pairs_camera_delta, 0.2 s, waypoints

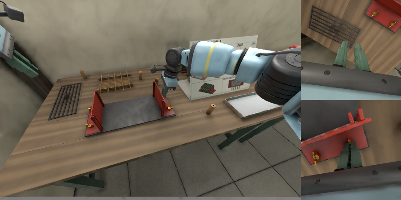R 74 -33 559, -17 70 69, -15 -71 69, 3. L -390 -96 331, -1 48 88, 50 76 -41, 16. Base. Head 0 47. Camera 423, 0 -69 -73

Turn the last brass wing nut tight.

R: position x=+1 y=+1 z=+1 rotation rx=-2.0 ry=+7.9 rz=+7.6 grip=-3 | L: position x=+0 y=+0 z=+0 | base forward=+0 left=+0 turn_left=+0.0 | head pan=-0.1 tilt=-0.1
